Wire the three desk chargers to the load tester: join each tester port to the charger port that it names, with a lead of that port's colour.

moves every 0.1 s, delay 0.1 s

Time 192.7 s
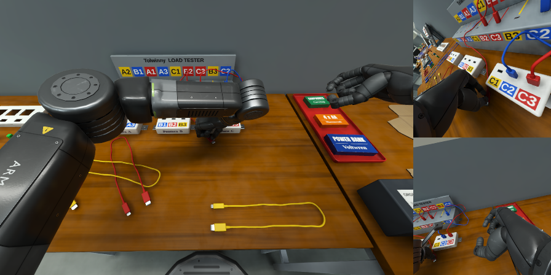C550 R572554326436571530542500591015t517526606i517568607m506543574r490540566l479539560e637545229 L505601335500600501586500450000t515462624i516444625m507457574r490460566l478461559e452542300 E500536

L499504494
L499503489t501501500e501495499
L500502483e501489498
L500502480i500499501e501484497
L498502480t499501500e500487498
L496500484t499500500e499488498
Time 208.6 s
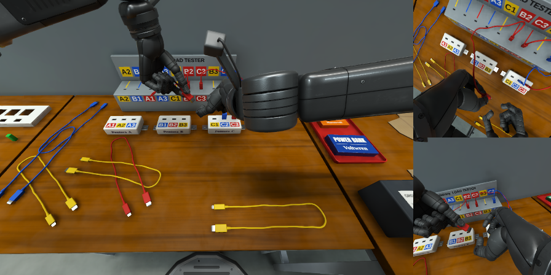C550 R500565330436571529542500591015t517526607i517568608m507543574r490540566l479539559e597518281 L486556336566571474564429469000t515463624i516444626m507455563r490458556l478458551e415517286 E500536

R506497499501498500500 L493470508512516508500
R507498500 L493471508512516508500
R507497500500498500500 L494471508512516508500
R507497500500497500500 L494473507512516508500
R508496500 L493477507512515508500
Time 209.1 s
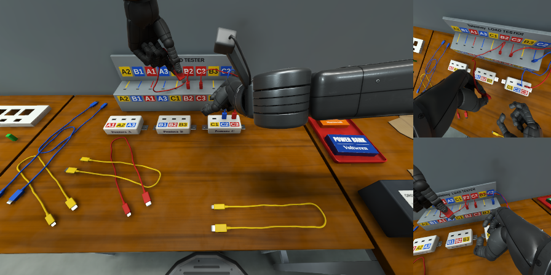C550 R503564331435571528539500592015t517526607i517568608m507543574r490540566l479539559e601519279 L483543341549583474560446441000t515463624i516444626m507455563r490458556l478458551e419509284 E500536

R508496500500497500500 L493481507513515507500
R509496500500497500500 L493485508513516507500
R510496500500497500500 L493489507512516508500
R510496500500497500500e512501491 L493492507512516508500
R510496500500497500500e510500491 L493495506512516508500
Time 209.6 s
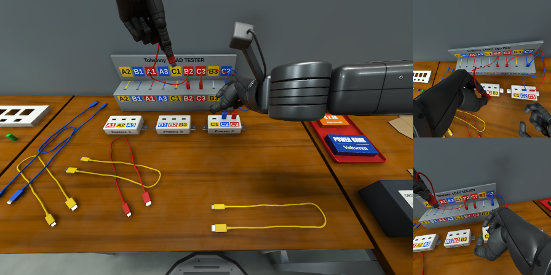C550 R507562331434571525535500594015t517526607i517568608m507543574r490540566l479539559e606521276 L479536345532593481547467418000t515463624i516444626m507455563r490458556l478458551e419506281 E500536

R510495500501497500500 L493496507513516507500
R509496500500497500500 L493497506513516507500e489500495
R509496500500497500500 L493496507512515507500e489499494
R509496500500497500500 L492497506512515508500
R509496500 L492502506512515508500
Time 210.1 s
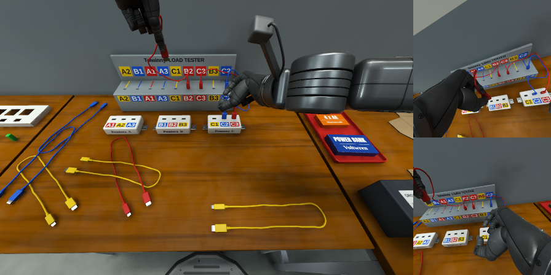C550 R512561331432571521530500595015t517526607i517568608m507543574r490540566l479539559e611521271 L475534349517598494526490404000t515463624i516444626m507455563r490458556l478458551e414506279 E500536

R507497500500498500500 L493518506511514507500
R507497501500498500500 L494535505510512506500
R506497500500498500500 L496551503506508504500
R506497500500498500500 L498557500503504501500e485523505
R505497499 L499561499e489522506
